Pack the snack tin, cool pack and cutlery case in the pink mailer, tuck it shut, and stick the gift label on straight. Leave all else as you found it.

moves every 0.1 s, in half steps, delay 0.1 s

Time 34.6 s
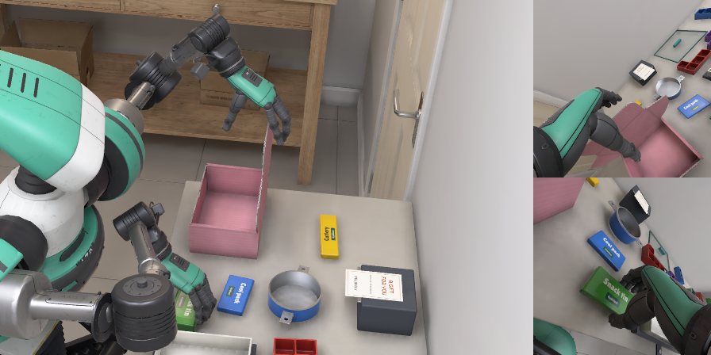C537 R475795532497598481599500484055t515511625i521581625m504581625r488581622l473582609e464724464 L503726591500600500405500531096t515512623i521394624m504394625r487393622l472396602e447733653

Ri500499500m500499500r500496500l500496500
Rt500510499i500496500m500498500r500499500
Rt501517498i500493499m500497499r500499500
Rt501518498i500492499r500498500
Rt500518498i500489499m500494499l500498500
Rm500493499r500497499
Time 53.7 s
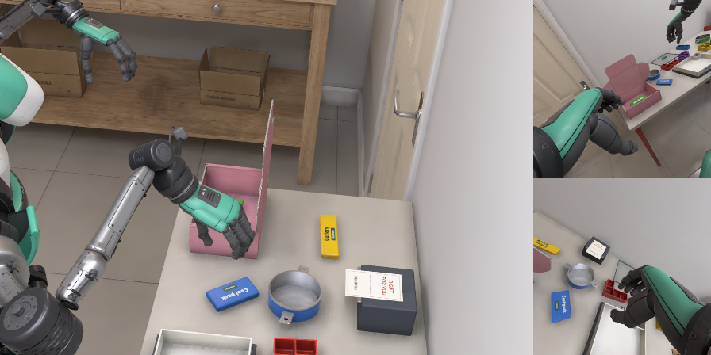C537 R494735515509599505598492480042t515518625i521575625m504575625r488576622l473577609e427721447 L422730642519591464409530529077t515499624i521407625m504407625r488406622l472405607e329747681

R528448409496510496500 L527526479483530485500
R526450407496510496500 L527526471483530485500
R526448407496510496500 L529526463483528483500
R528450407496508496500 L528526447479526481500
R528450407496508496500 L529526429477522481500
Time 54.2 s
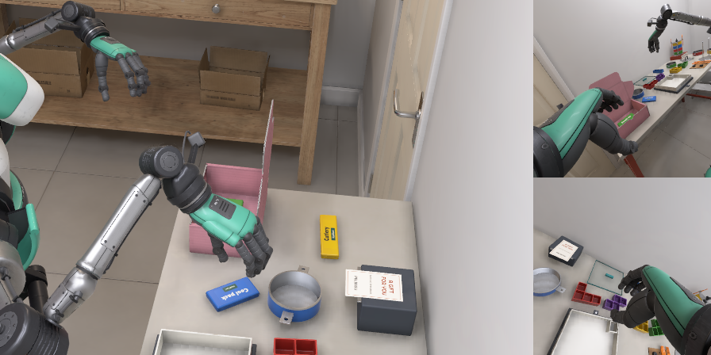C537 R501721490512599501595488472042t515518625i521575625m504575625r488576622l473577609e424723444 L430736633520582446425548546077t515499624i521407625m504407625r488406622l472405607e331748681

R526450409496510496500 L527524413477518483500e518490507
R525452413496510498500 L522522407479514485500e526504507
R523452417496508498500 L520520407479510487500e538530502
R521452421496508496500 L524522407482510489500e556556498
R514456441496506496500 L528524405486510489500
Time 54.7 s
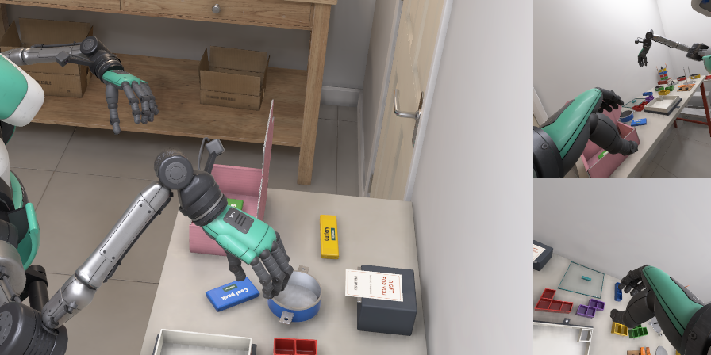C537 R508709467514599497593486465042t515518625i521575625m504575625r488576622l473577609e424721445 L436741610521566428440566544077t515499624i521407625m504407625r488406622l472405607e339752682

R492474494496502500500 L534528403492510490500
R470494549496496502500 L540532402500510492500
R461512586498492502500 L548536404508510496500
R460526598500492504500 L552542408514510497500
R460530600502490504500e500494502 L559546414522508499500
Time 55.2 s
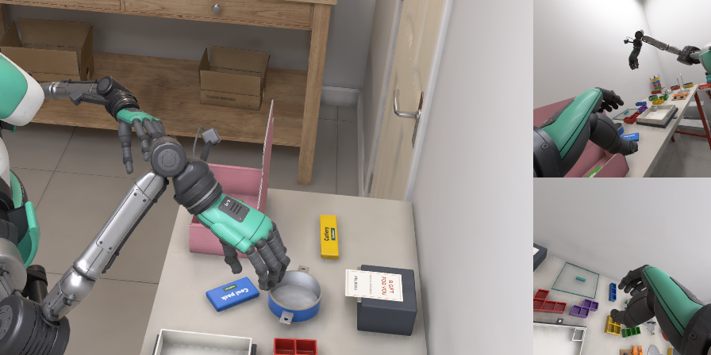C537 R503706474514599495593485467042t515518625i521575625m504576625r488576622l473578609e425720446 L446749586517564425448570549077t515499624i521407625m504407625r488406622l472405607e365766677

R460530600502490504500e502490504 L563548419528506501500
R460530600502490504500e508488508 L565548429534504505500
R460532600502490506500e512484512 L567550435538504504500
R460532600502490506500 L568548439540504504500
R460530600502490504500 L566550441540502506500
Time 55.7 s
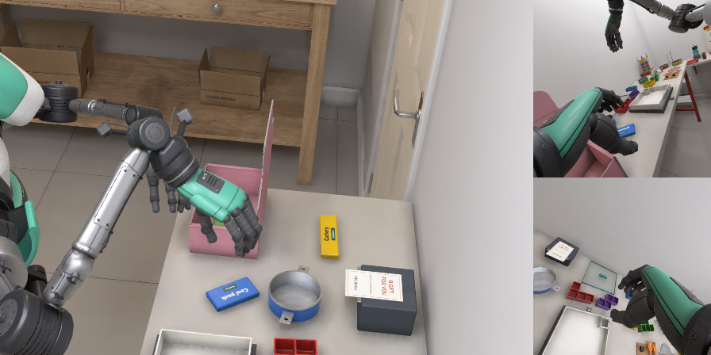C537 R493714499511599497596488475042t515518625i521575625m504576625r488576622l473578609e427716448 L463763567510583444450553569077t515499624i521407625m504407625r488406622l472405607e393763666

R460530600502490504500 L566548441540502506500e591460434
R460530598502490506500 L566548441538502504500e585458427
R462530596502492506500 L566548441538502504500
R465526587502492504500 L566550441540502504500e574452405
R473520567502494502500 L564548441540504504500e566450395
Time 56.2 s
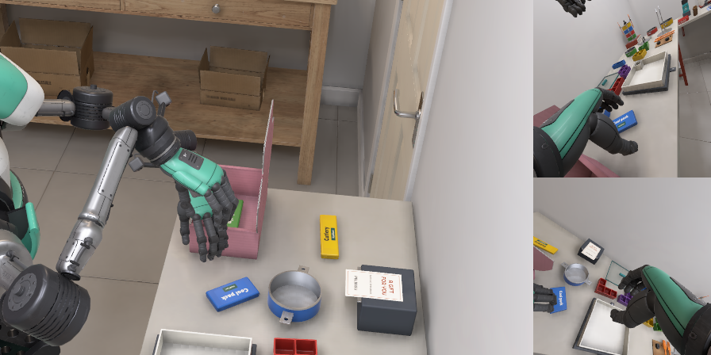C537 R483722525508600498598492482042t515518625i521575625m504576625r488576622l473578609e434709456 L479778554503597475451523584077t515499624i521407625m504407625r488406622l472405607e414753646

R482512543502496502500 L558544446536502505500e554460390
R491506518 L544534456526502503500e534472409
L529520473518500501500e520474439
R498498500500498500500 L514506487e509482472
hold
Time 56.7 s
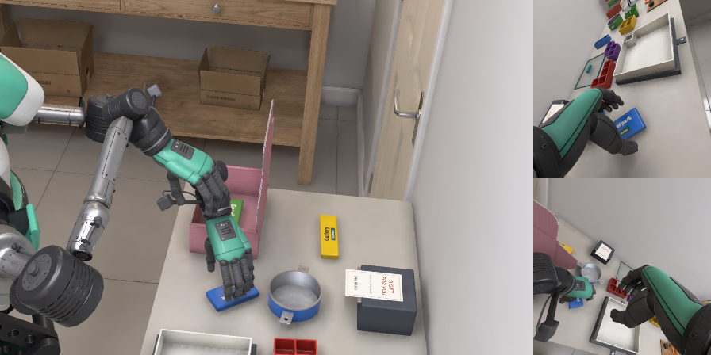C537 R479724532507600499599493485042t515518625i521575625m504576625r488576622l473578609e435707458 L491787544499600500453500588077t515499624i521407625m504407625r488406622l472405607e423745626

L502498502
hold
L500500500
hold
R500500500
